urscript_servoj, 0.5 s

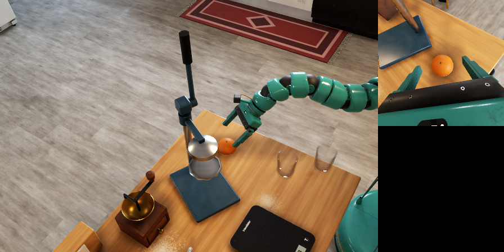R joints 38 9 -33 19 -40 -24 -28, 806 -195 72, 68 6 -73, 9 -100 -1, 100. Torso joints 769. Camera 1017 683 1142, -4 -66 -75, -98 17 -9
servoj([0.6645, 0.1598, -0.5761, 0.3290, -0.6952, -0.4240, -0.4914])
rq_move(23)
set_torso([0.769])

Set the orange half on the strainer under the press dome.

servoj([0.6374, 0.1452, -0.5738, 0.3446, -0.6769, -0.4117, -0.5390])
set_torso([0.759])
